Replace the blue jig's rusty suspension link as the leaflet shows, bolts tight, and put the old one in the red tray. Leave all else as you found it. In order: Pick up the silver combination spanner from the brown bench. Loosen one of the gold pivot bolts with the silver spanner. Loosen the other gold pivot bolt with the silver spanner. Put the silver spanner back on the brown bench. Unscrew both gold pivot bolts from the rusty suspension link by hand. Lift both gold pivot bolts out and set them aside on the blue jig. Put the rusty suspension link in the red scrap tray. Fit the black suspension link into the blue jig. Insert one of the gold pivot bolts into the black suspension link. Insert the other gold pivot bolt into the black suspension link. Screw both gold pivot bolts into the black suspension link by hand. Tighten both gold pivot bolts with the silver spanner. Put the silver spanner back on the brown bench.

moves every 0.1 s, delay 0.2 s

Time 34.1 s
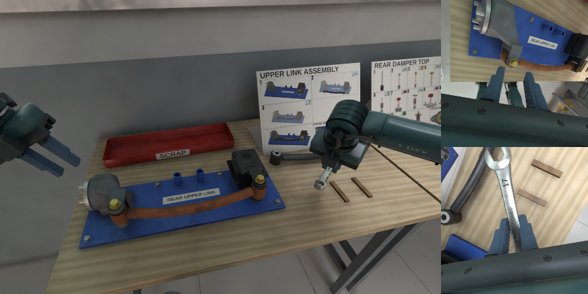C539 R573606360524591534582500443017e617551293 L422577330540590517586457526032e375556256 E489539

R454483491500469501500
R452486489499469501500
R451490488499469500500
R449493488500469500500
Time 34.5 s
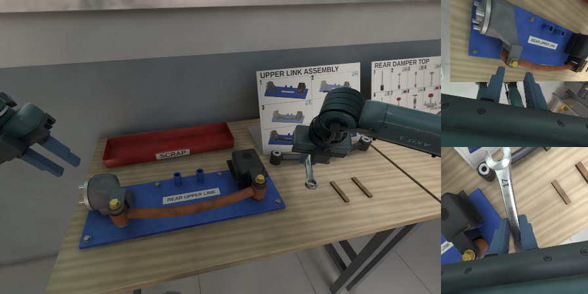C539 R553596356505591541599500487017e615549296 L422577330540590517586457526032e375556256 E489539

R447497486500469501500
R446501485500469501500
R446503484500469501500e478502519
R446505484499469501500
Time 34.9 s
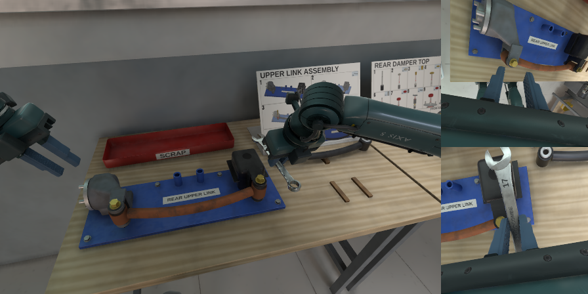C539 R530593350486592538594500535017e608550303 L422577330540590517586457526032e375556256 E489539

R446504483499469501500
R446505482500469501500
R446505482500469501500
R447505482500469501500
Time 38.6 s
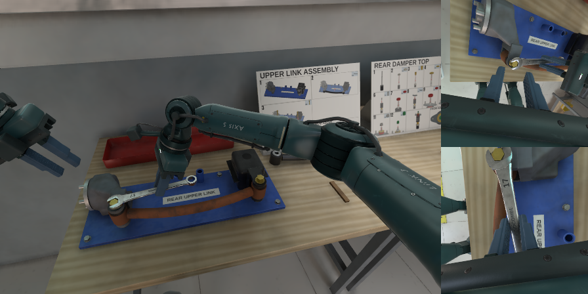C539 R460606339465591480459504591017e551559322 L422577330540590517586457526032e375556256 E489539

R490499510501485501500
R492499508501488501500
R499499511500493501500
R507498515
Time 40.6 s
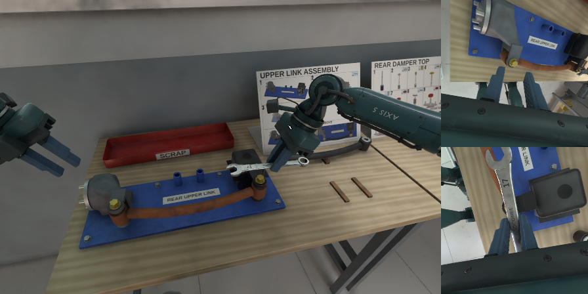C539 R535598352460591492486502599017e607553303 L422577330540590517586456526032e375556256 E489539

R542509498500509500500
R523516499500505500500
R508518499
R500515499500501500500
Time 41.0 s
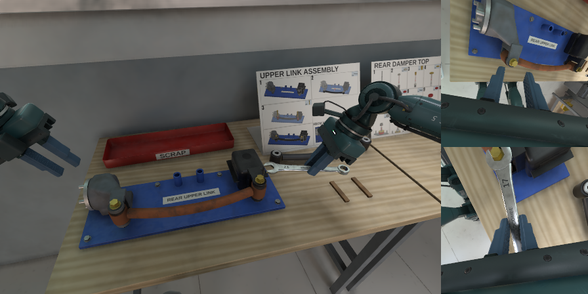C539 R557601351459591499503502600017e620549289 L422577330540590517586457526032e375556256 E489539

R498508500
hold
R499500500
hold
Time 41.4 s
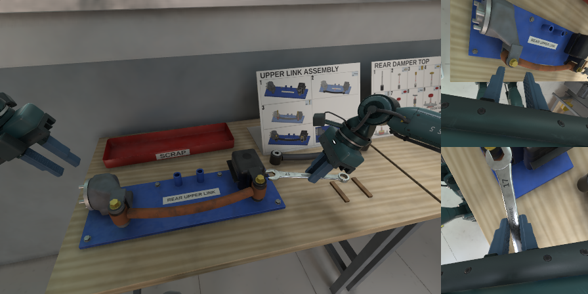C539 R558606351459591500504502600017e621550287 L422577330540590517586457526032e375556256 E489539

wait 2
R499500499500499500500
R498501499
R496501499500499501500
R494500498
R493499498
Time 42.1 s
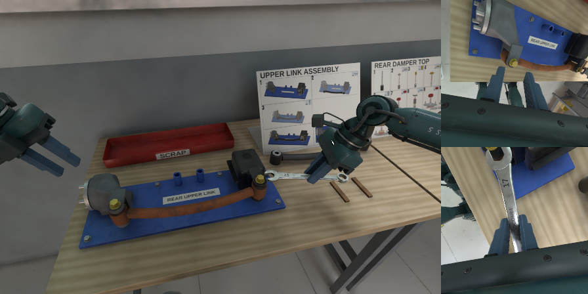C539 R557607350459591499503502600017e621551288 L422577330540590517586457526032e375556256 E489539

R492499499
R492499499
R490500498
R491500498
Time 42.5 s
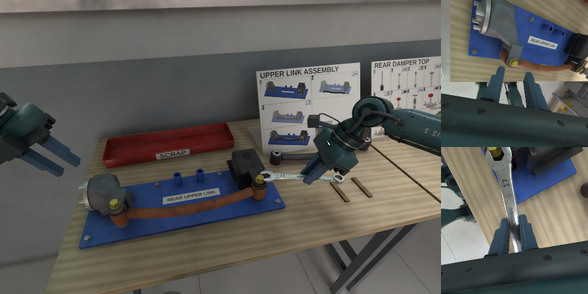C539 R554607350458591499503502600017e620551288 L422577330540590517586457526032e375556256 E489539

R492499498
R494499499
hold
hold
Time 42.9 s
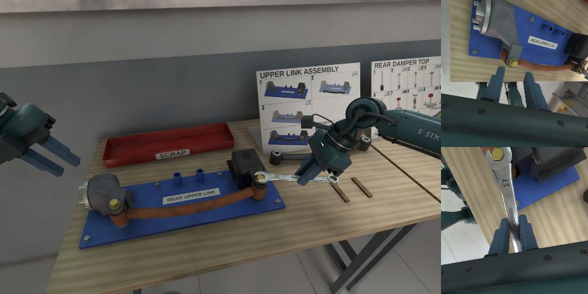C539 R550607349458591499503502600017e619552290 L422577330540590517586457526032e375556256 E489539

R499500506500495500500
R499500513500491500500
R497499519501487500500
R496499523502483500500
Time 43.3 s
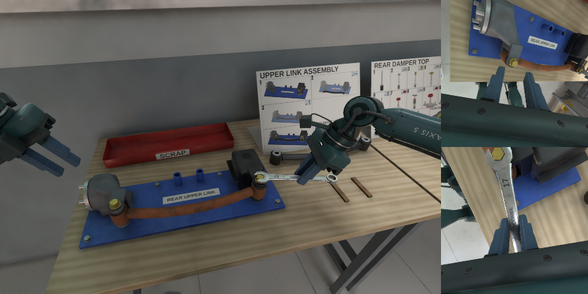C539 R550607350459591496499504600017e618552291 L422577330540590517586457526032e375556256 E489539

R494499523502482501500
R493499521503482501500 L500501501500501500500
R492498519503482501500 L501502500501505500500
R491499517502482501500 L502503500502511499500
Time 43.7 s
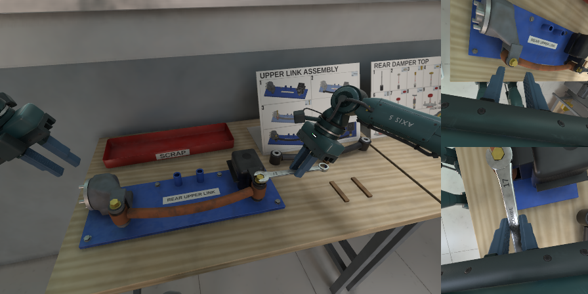C539 R549607356461591485473505596017e611554299 L422577330540590517586457526032e375556256 E489539

R490499514502482501500 L504504499503518499500
R490499512502483501500 L506505498504525499500
R490499510501485501500 L507506497504529498500
R492500509500487501500 L507506496505531498500
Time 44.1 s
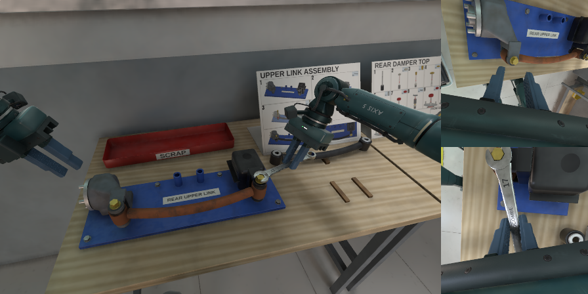C539 R547607362466591477450503587017e601555308 L423578329543589513589456510032e376557257 E489539

R499500511500492501500 L507506496505532499500
R507498514 L506506497505531499500
R512490517 L506506498505531498500e508497513
R513482516500503500500 L506506497506532498500e506492512
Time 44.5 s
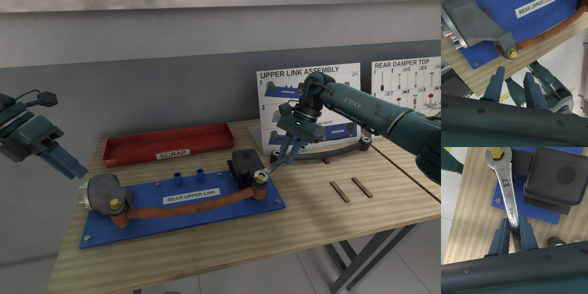C539 R545607368470591471434502575017e592555314 L426581328547588496581455461032e380559263 E489539

R512481509500511500500 L505506497506532499500e506488512
R513486501500521500500 L505506497505531499500e506486512
R515495495500529500500 L505506498506531499500e505483511
R516503493500534500500 L504507498507531499500e506486511
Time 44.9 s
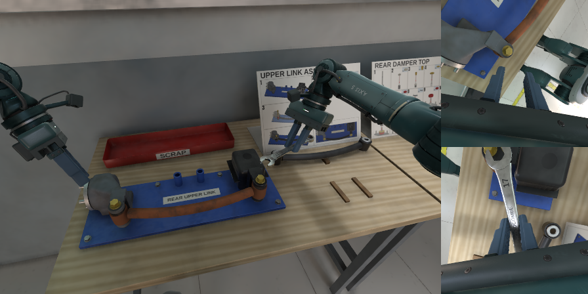C539 R550600373467591475444502583017e590552315 L429584327543588481551459425032e383556268 E489539

R516505492500536501500 L504507498507531500500e507487511
R517505492499537501500 L505507499508531501500e507489510
R518505492499537500500 L505507500509531501500
R518505492500537500500 L504509500510531501500
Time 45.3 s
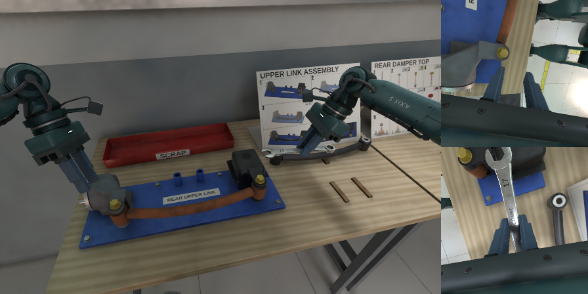C539 R557601370459591496493502600017e606553304 L431588326532591472510467406032e385550273 E489539

R519505492500537500500 L504509500511530501500
R519505492499537500500 L505508501511530502500
R520506492499537500500 L506508502511529502500
R521506492500537500500 L506509502511529502500
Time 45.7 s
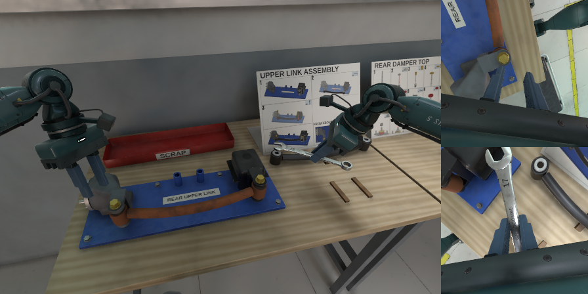C539 R566603367463591518548502588017e619551291 L433591326517596476466482408032e388549276 E489539

R520506491500537501500 L505509502511530502500
R520506491500537501500 L505508502511529502500
R521507493500537500500 L505507503510526501500
R520508495499537500500 L505507502509523501500
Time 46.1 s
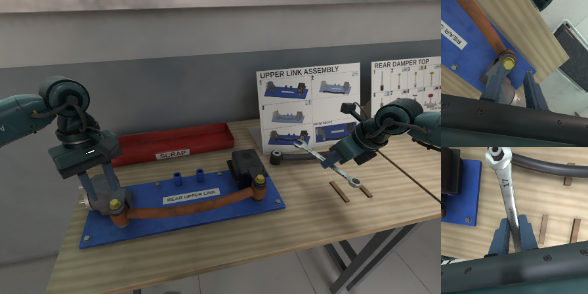C539 R575606363478591535588502548017e625548280 L435595327504599488429494430032e388549276 E489539

R518511499499537500500 L504505502506517501500
R517513502499537500500e495503511 L502502501504510501500
R517515503500538500500 L501501500502505500500
R517514504500538499500
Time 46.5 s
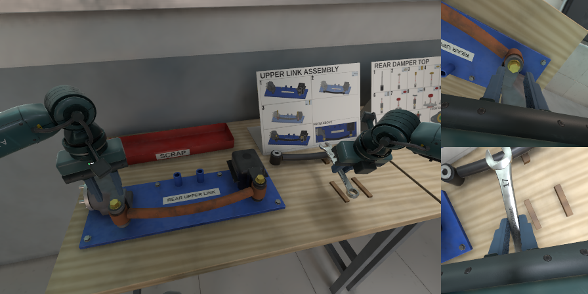C539 R583611362501591541600502494017e626548278 L437598328500600499411499455032e387550275 E489539

R516515503499537499500
R515515503499537500500
R515515502500537500500
R514514501500536499500
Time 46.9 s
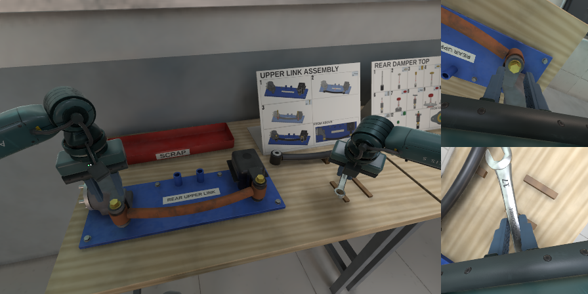C539 R591617363524592533580501440017e622551285 L437598328500600500410500457032e387550274 E489539

R512514501500531499500
R509515501500525500500
R506518500500515500500
R503520499500506500500
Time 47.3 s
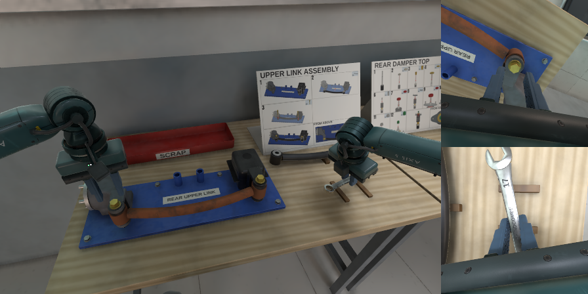C539 R596624364537591517541500409017e616556292 L437598328500600500410500457032e387550274 E489539

R501517500
R499512500500500500500
R499507500
hold
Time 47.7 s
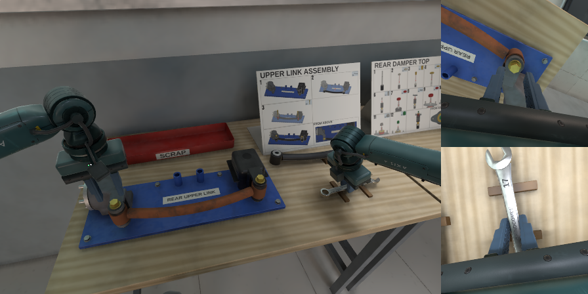C539 R598632364538591513532500405017e613560294 L437598328500600500410500457032e387550274 E489539

hold
R500500500500500500515
hold
hold
hold
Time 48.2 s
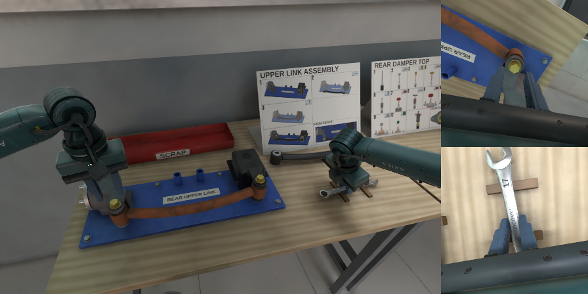C539 R597633364538592513532500405018e613561295 L437598328500600500410500457032e387550274 E489539

R499499500
R497492499
R493483498
R486473496500499500500
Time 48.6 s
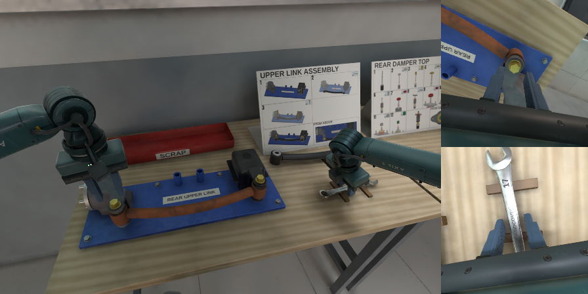C539 R597633364538591513532500405032e613561295 L437598328500600500410500457032e387550274 E489539

R479467494499497501500e502487502
R470463494496493503500
R462462493494490505500
R457464492494488507500
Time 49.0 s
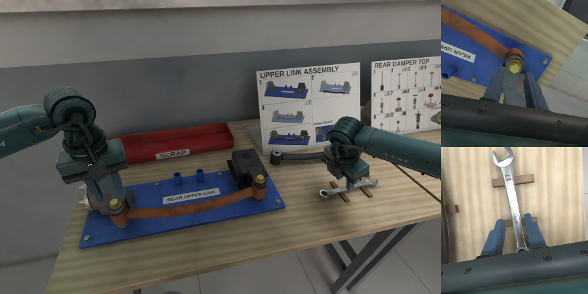C539 R591622362537592513534500406032e614557295 L437598328500600500410500457032e387550274 E489539

R454465492494487507500
R451469492493486507500
R450475491493486508500
R450482491494487508500 L500500501
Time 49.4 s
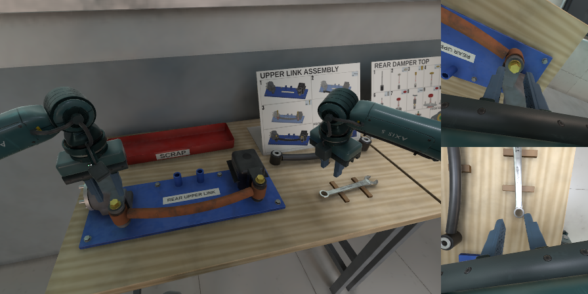C539 R573606359527596511551496414032e611553299 L437598328500600500410500457032e387550275 E489539

R450489491495488508500
R450495491496489508500
R451500490496490507500
R454502491496490507500
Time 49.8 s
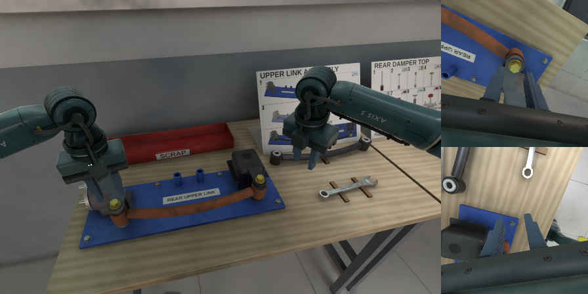C539 R551597354514599506568495426032e603553307 L437598328500600500410500457032e387550275 E489539

R458503492497491506500
R469503494498494505500e484502509
R481502496498496503500e492498505
R492500499e497499502
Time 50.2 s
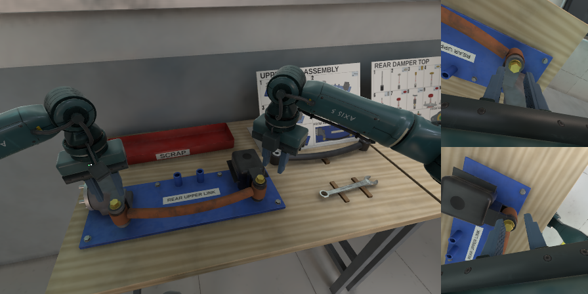C539 R530597350503600502578498438032e593556313 L437598328500600500410500457032e387550275 E489539

R497500500500500501500
hold
hold
R501509499 L500508499500499500500
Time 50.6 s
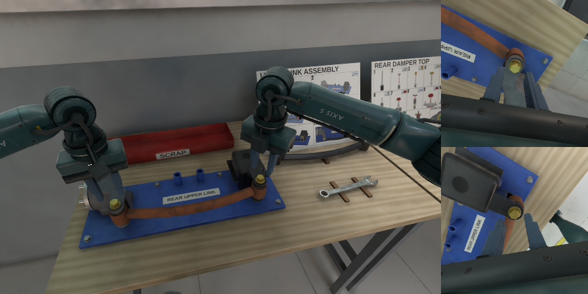C539 R525598349500600500580500440032e590556314 L437598328500600500410500457032e387550275 E489539

R500517499500499500500 L499516499
R500519499 L499517500500499500500
R500516500 L499514500
R501509500 L500508500
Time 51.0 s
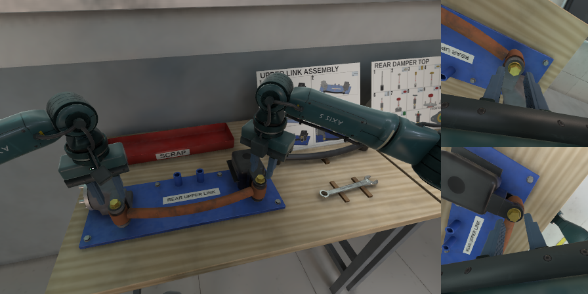C539 R525601349500600500581500441032e591557314 L437601328500600500410500456032e387552274 E489539

R500502500500500500468 L500503499500500500468
hold
L500500500
hold
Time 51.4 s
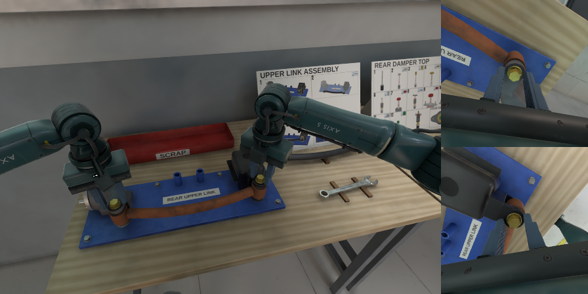C539 R525606349500600500581500441025e591559313 L437605328500600500410500456028e387553274 E489539

hold
hold
R500500500500496500500 L500500500500496500500
R500500500500476500500 L500500500500475500500
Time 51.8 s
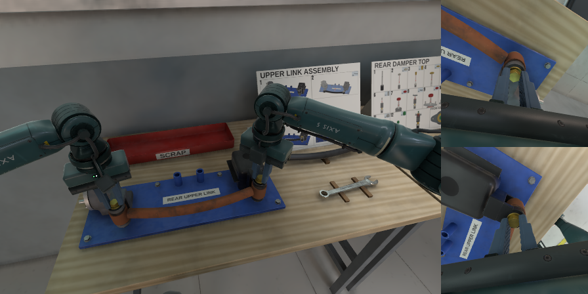C539 R525606349500600500581500441016e591559313 L437605328500600500410500456016e387553274 E489539

R500500500500454500500 L500500500500453501500
R500500500500444500500 L500500500500443501500
R500500500500442500500 L500500500500441501500
R500500500500442500500 L500500500501441501500
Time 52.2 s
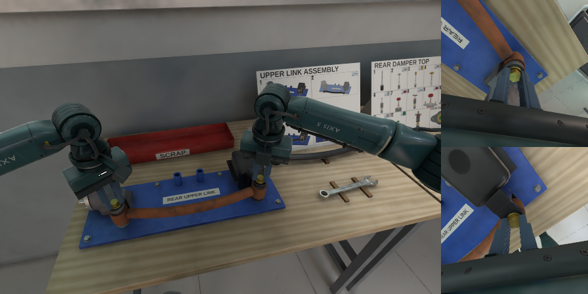C539 R525606349500600500599500484016e591558313 L437605328500600500441500419016e387554274 E489539

R499500500500442500500 L500500500501441501500e500500500
R499500500500443500500 L500500500500441501500
R499500500500442500500 L500500500500441500500
R499500500500442500500 L500500500501442501500
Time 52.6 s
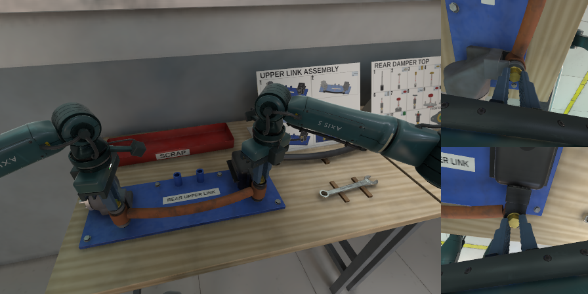C539 R525606349500600500575500566016e591556314 L437605328500600500527500404016e387555274 E489539

R499500500500442500500 L500500500501441501500
R499500499500443500500 L500500500501441501500
R498500499500443500500 L500500500501441501500
R498500499500442500500 L500500500501441501500
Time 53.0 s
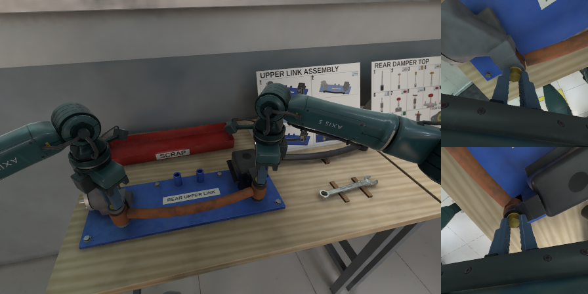C539 R525606349500600500498500600016e592555314 L437605328500600500592500461016e387557273 E489539

R498500499500441500500 L500500500500441501500
R499500498500442500500 L500500500500442501500
R499500498500443500500 L500500500500442501500
R499500498499442500500 L500500500500441501500
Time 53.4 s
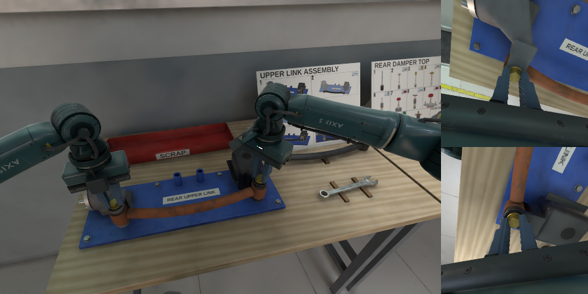C539 R525606349500600500421500562016e592553314 L437605328501600500588500547016e388560273 E489539

R499500498499442500500 L500500500500441501500
R499500498499442500500 L500500500500441501500
R499500498499446500500 L500500500500445502500
R500500498499467500500 L500500500500466501500
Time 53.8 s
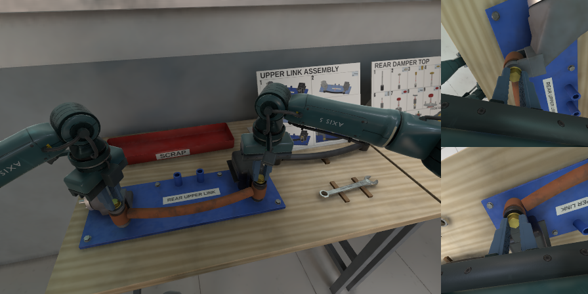C539 R525606349500600500402500479016e592552314 L437605328501600500518500598016e389563273 E489539

R500500498499488500500
L500500500500498500500
hold
hold
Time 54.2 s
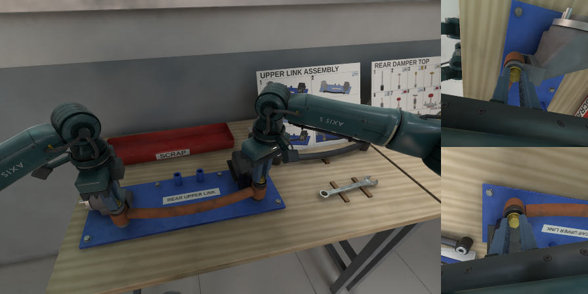C539 R525606349500600500419500442016e592552314 L437605328500600500477500597016e390565273 E489539

R500500500500500500500
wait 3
R500500500500500500515 L500500500500500500515
hold
hold
